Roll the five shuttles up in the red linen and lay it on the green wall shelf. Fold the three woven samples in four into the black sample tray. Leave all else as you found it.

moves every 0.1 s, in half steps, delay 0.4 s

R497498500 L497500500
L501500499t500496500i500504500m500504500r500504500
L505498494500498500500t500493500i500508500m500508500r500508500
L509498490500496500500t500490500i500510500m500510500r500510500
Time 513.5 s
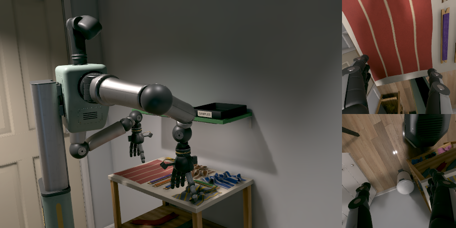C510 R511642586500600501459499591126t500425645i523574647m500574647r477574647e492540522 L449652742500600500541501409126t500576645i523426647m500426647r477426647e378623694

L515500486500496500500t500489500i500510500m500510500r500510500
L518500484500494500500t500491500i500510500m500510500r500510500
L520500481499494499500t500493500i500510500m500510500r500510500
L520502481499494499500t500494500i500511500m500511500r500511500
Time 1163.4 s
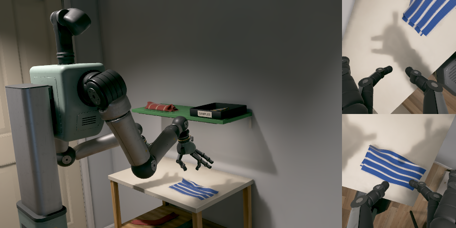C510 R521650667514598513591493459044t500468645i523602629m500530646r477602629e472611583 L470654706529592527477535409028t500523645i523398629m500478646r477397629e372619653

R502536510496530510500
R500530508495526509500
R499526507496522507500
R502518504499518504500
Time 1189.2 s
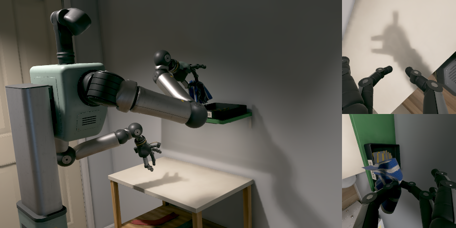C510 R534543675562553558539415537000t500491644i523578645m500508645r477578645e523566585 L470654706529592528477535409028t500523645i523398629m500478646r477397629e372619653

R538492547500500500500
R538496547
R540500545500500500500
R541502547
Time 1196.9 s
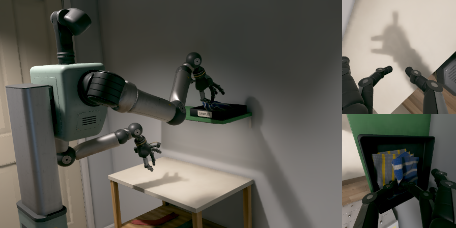C510 R550572689532590530565457562000t500491644i523578645m500508645r477578645e504568609 L470654706529592527477535409028t500523645i523398629m500478646r477397629e372619653

R493498493508500491500
R494498495507500493500
R496498496505500494500
R497498497506500497500
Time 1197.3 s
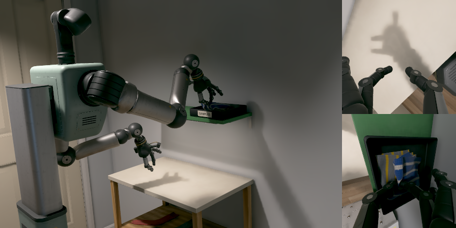C510 R548573688535588533564452560000t500491644i523578645m500508645r477578645e505572607 L470654706529592527477535409028t500523645i523398629m500478646r477397629e372619653

hold
R497498497501500499500
hold
hold
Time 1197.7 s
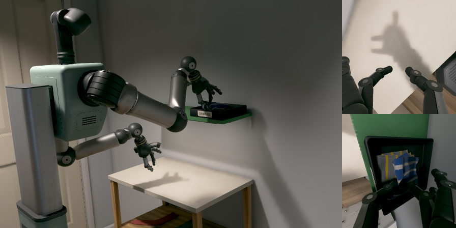C510 R548573688539584537561447558000t500491644i523578645m500508645r477578645e505574604 L470654706529592527477535409028t500523645i523398629m500478646r477397629e372619653

R499496499
Rt500518491m500474485
R499496499t500510495i500507497m500483491r500506497
R498494496501500499500t500495499i500513493m500501498r500516491
Rt500485501i500518489m500514501r500516490
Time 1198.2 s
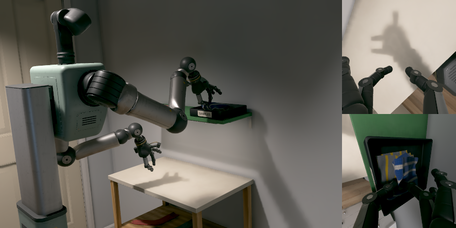C510 R548573688540584537561446558000t500491644i523578645m500508645r477578645e505575604 L470654706529592527477535409028t500523645i523398629m500478646r477397629e372619653

R497496497501500499500t500483501i500514491m500518502r500513491
R499496499501500499500i500510493m500515503r500512491
Rt500494501i500507495m500507501
Ri500506495
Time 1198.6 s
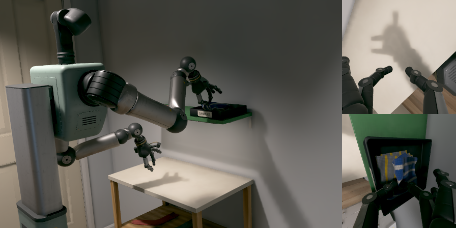C510 R548572688540584537561445557002t500489643i523586641m500508644r477588640e505575604 L470654706529592527477535409028t500523645i523398629m500478646r477397629e372619653

R497498497
R494492495503500497500
R490484490505500494500
R487478485508500491500
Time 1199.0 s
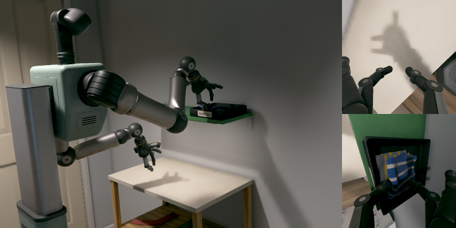C510 R548572688541583538560444557032t500474645i523600632m500524647r477602630e505575604 L470654706529592527477535409028t500523645i523398629m500478646r477397629e372619653

R484474482511500488500
R479472478512500487500
R475474474512500487500
R473476470512500487500
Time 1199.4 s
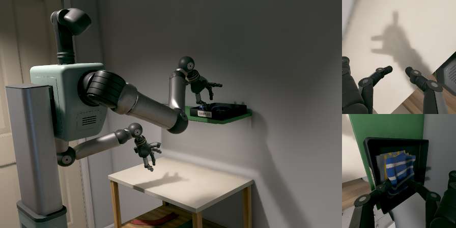C510 R547570687543581540559441556032t500474645i523602629m500524646r477602629e507576601 L470654706529592527477535409028t500523645i523398629m500478646r477397629e372619653

R476478467512500487500
R478482465510500490500e523500461
R477488463510500493500e521500460
R480492460508500494500e520502458
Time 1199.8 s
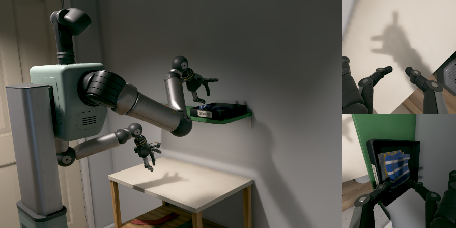C510 R542564683551572547552431550032t500474645i523602629m500524646r477603629e512577593 L470654706529592527477535409028t500523645i523398629m500478646r477397629e372619653

R482496458505500494500e518502457
R484496458505500494500e517500458
R486496457505500494500
R489498457504500496500
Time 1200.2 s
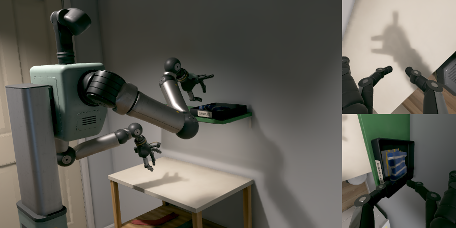C510 R538560675556564552547423544032t500474645i523603629m500524646r477603629e517577583 L470654706529592527477535409028t500523645i523398629m500478646r477397629e372619653

R493500458504500496500
R494500459
R497500459503500497500
R503500459
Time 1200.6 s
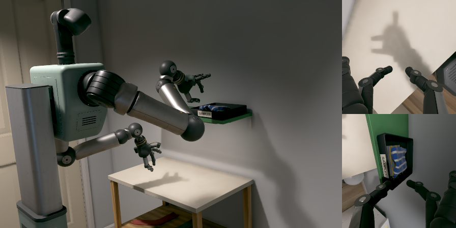C510 R535559666559559555543419540032t500474645i523603629m500524646r477603629e521577573 L470654706529592527477535409028t500523645i523398629m500478646r477397629e372619653

R507500457501500499500
R507502457503500497500
R508502459
R511500461501500499500e497506468
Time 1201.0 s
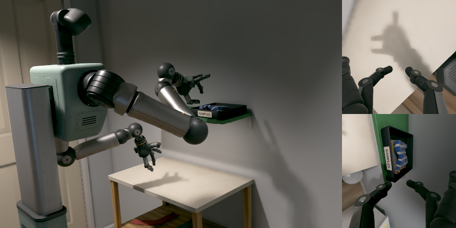C510 R535560657560556557541417538032t500474645i523603629m500524646r477602629e522578563 L470654706529592527477535409028t500523645i523398629m500478646r477397629e373619653

R510502468501500499500
R508502477
R505500486
hold
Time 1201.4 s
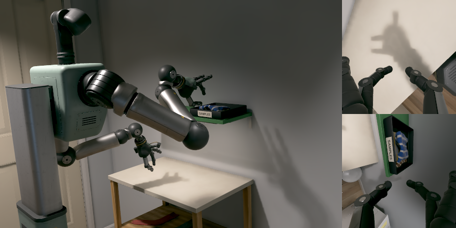C510 R537560648561554558540416537032t500474645i523603629m500524646r477602629e522580555 L470654705529592527477535409028t500523645i523398629m500478646r477397629e373619653

hold
hold
hold
hold
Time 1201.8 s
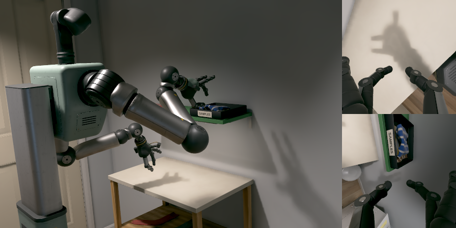C510 R539561643561554558539416537032t500474645i523603629m500524646r477602629e521581552 L470654705529592527477535409028t500523645i523398629m500478646r477397629e372619653

R494498500
hold
hold
hold
R499494510
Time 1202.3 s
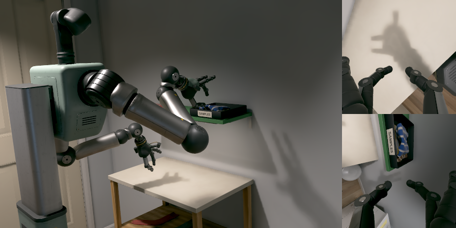C510 R539561644561554558539416537032t500474645i523603629m500524646r477602629e521581552 L470654706529592528477535409028t500523645i523398629m500478646r477397629e372619653

R499490524497500503500
R500486535494500503500
R500480544494500503500
R503480549495500506500
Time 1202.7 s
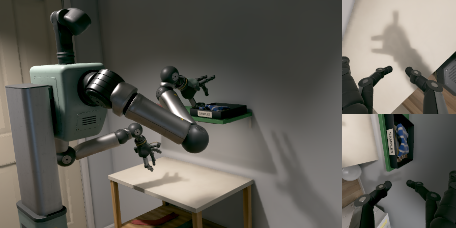C510 R539560644562554558539416537032t500474645i523603629m500524646r477602629e521581553 L470654705529592528477535409028t500523645i523398629m500478646r477397629e372619653

R505480554493500507500
R506484555493500507500
R508488556493500507500
R509492555492500509500e487484567
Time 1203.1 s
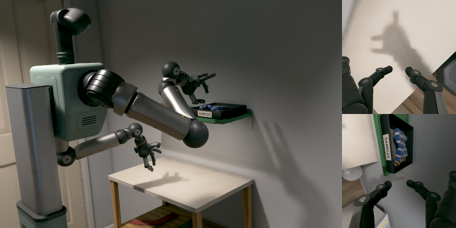C510 R540557654559558555542419540032t500474645i523603629m500524646r477602629e522578565 L470654706529592528477535409028t500523645i523398629m500478646r477397629e372619653

R511494556492500509500e484482570
R512494558490500510500e476488573
R512494558489500512500e465494576
R513494556490500510500
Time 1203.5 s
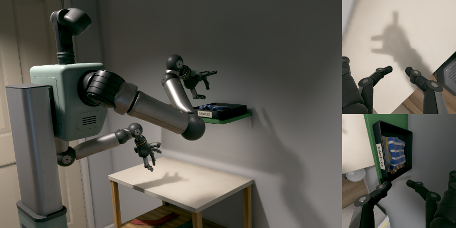C510 R543556666555566551548425545032t500474645i523603629m500524646r477602629e520575580 L470654706529592528477535409028t500523645i523398629m500478646r477397629e372619653

R518496555490500510500
R523498549489500512500
R524502544488500513500
R524510539488500513500
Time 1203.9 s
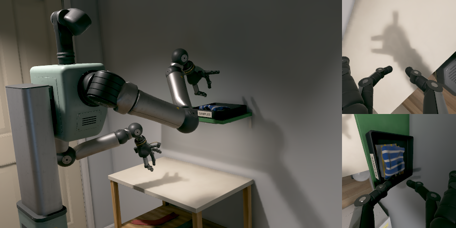C510 R546555679549574546554433551032t500474645i523603629m500524646r477602629e514571595 L470654706529592528477535409028t500523645i523398629m500478646r477397629e372619653

R521514530489500512500
R515512519492500509500
R510506512495500506500
R504502504
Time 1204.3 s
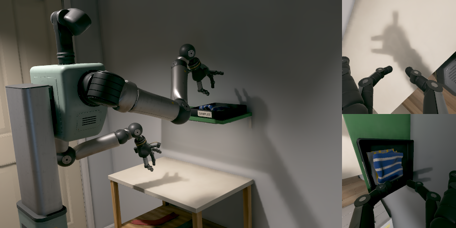C510 R551557690541583538560444557032t500474645i523603629m500524646r477602629e507564609 L470654706529592527477535409028t500523645i523398629m500478646r477397629e372619653

hold
hold
hold
hold
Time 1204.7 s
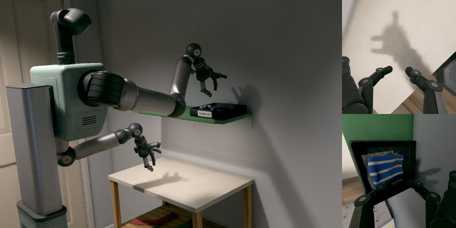C510 R554559694536587534563451560032t500474645i523603629m500524646r477602629e504560614 L470654706529592527477535409028t500523645i523398629m500478646r477397629e372619653

hold
hold
R498498496
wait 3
R498502496
R498508496499500501500
R498514496
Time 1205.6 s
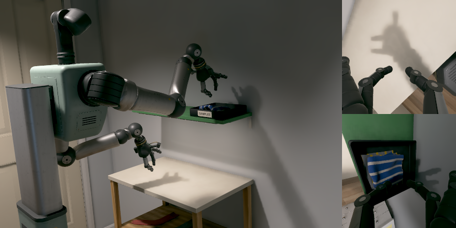C510 R554559693536587534563450560032t500474645i523603629m500524646r477602629e504561613 L470654706529592527477535409028t500523645i523398629m500478646r477397629e372619653

R497518497499500501500
R497520497499500501500
R497520497499500501500
R497522497499500501500
R498522496497500503500
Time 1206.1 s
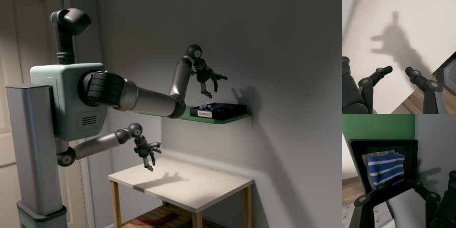C510 R554562693536587533563451560032t500474645i523603629m500524646r477602629e504562613 L470654706529592527477535409028t500523645i523398629m500478646r477397629e372619653

R498520496
R497520497
R497518497499500501500
R498514496
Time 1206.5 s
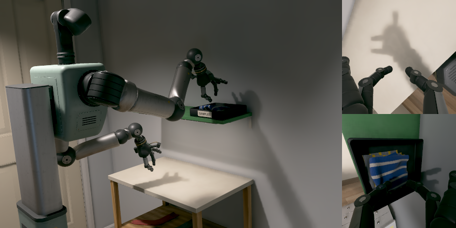C510 R553567693534588532564453561032t500474645i523603629m500524646r477602629e503565613 L470654706529592527477535409028t500523645i523398629m500478646r477397629e372619653

R500510497
R500506497
hold
hold
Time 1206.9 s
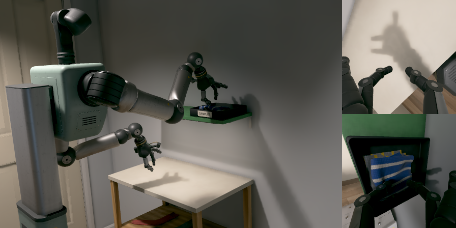C510 R553572693533589531565455561032t500474645i523603629m500524646r477602629e502567612 L470654706529592527477535409028t500523645i523398629m500478646r477397629e372619653

hold
R497502497
R497504497499500501500
R500504497
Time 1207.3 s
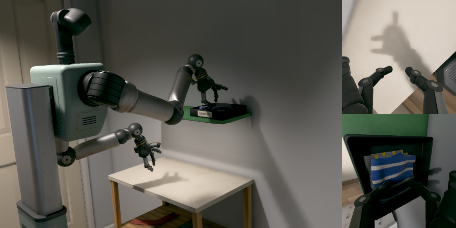C510 R553573693533589531565455561032t500474645i523603629m500524646r477602629e502568612 L470654706529592527477535409028t500523645i523398629m500478646r477397629e372619653

R500504497
R497504497499500501500
R497502497
R500500497
R500500497
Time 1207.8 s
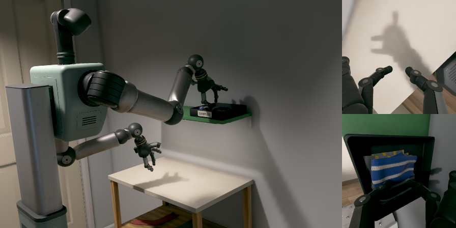C510 R553574693533590530565456562032t500474645i523603629m500524646r477602629e501568612 L470654706529592527477535409028t500523645i523398629m500478646r477397629e372619653

hold
hold
hold
R497486497501500499500t500496500m500503500
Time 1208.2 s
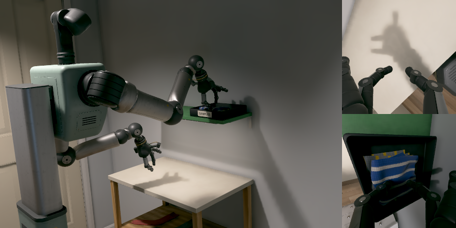C510 R553575693532590530565457562032t500474645i523603629m500524646r477602629e501568613 L470654706529592527477535409028t500523645i523398629m500478646r477397629e372619653

R496472496503500497500t500493500m500507500
R496460493505500494500t500490500m500510500
R493454490507500493500t500489500m500511500
R487450482510500490500
R479450472514500485500e526508469
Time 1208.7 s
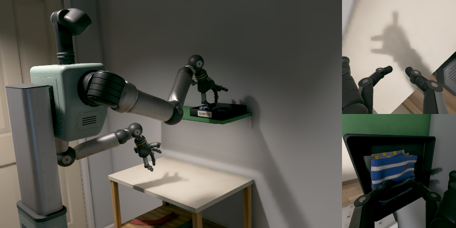C510 R553573693533589530565455562038t500472645i523603629m500527646r477602629e502567612 L470654706529592527477535409028t500523645i523398629m500478646r477397629e372619653

R472458460518500484500t500497500e532518454
R467468450518500484500
R470482447514500485500
R471494446511500488500
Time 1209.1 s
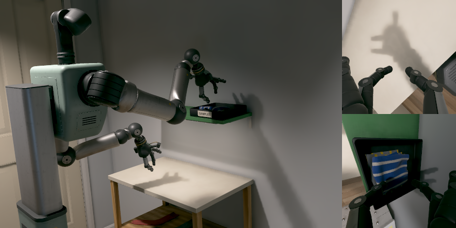C510 R551562690540584537561445558057t500462645i523603629m500537646r477602629e506567608 L470654706529592527477535409028t500523645i523398629m500478646r477397629e372619653

R474498443510500490500
R478498439510500490500
R481498436510500490500
R482498437508500491500
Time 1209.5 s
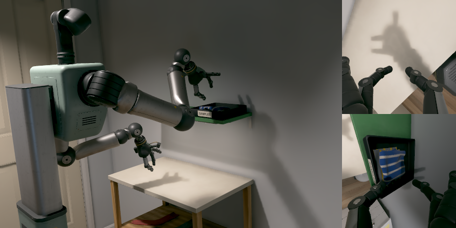C510 R544557679550574546553432550059t500461645i523603629m500538646r477602629e514573594 L470654706529592527477535409028t500523645i523398629m500478646r477397629e372619653

R485500440507500493500
R488502440507500493500e513512436
R491504439505500494500e509510437
R494506439505500494500e505512439
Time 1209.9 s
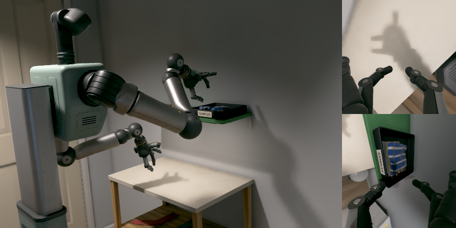C510 R540557666555566551548425545059t500461645i523603629m500538646r477602629e519577579 L470654706529592527477535409028t500523645i523398629m500478646r477397629e372619653

R496508439504500496500e502512439
R498510441504500496500
R499514439504500496500
R502516439504500496500
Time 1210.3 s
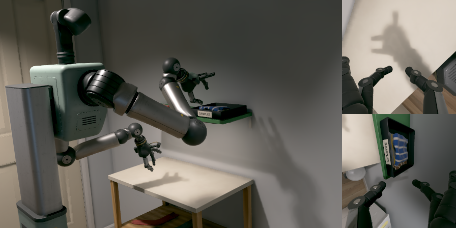C510 R539558652558560555543420541059t500461645i523603629m500538646r477602629e521579564 L470654706529592527477535409028t500523645i523398629m500478646r477397629e372619653

R504514446504500496500
R504512455504500496500
R502510469
R502506480501502499500
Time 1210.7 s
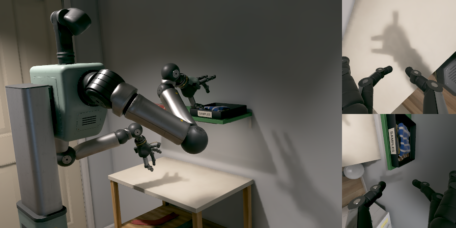C510 R539561639560556557541417539059t500461645i523603629m500538646r477602629e520583549 L470654705529592527477535409028t500523645i523398629m500478646r477397629e373619653

R501502490
hold
R496498499
hold
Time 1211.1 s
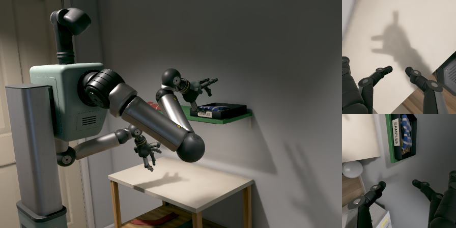C510 R540563631561553558539415536059t500461645i523603629m500538646r477602629e516586542 L470654705529592527477535409028t500523645i523398629m500478646r477397629e373619653

hold
R497498500
hold
Le500498511
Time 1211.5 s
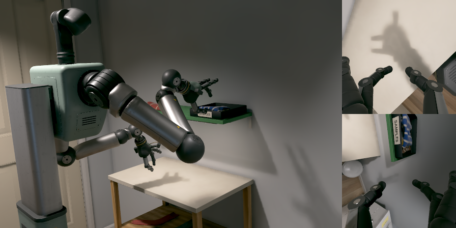C510 R541563631562553558539415536059t500461645i523603629m500538646r477602629e516586541 L470654705529592528477535409028t500523645i523398629m500478646r477397629e373619653

hold
Le505498513
L496496499t500503500m500497500
L489490500501502499500t500507500m500494500
L481482496506504497500t500510500m500491500
L472476498508506497500t500511500m500489500
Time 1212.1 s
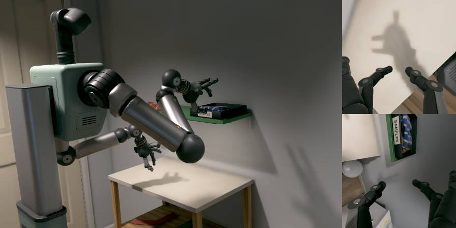C510 R541563631562553558539415536059t500461645i523603629m500538646r477602629e516586541 L470654705529592528477535409028t500523645i523398629m500478646r477397629e372619656

L466472498508508497500t500512500m500488500
L462468497508508497500t500512500m500488500
L457464496510508495500t500513500m500488500
L456466495510508495500t500511500m500490500
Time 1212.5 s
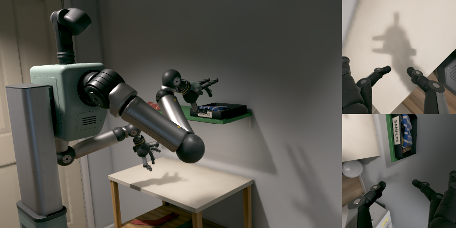C510 R541563631562553558539415536059t500461645i523603629m500538646r477602629e516586541 L468652705531590530475538411042t500530645i523398629m500471646r477397629e368619655

L456466495510510495500t500508500m500493500
L456466495510508495500
L454468493510506495500
L454470493511506497500
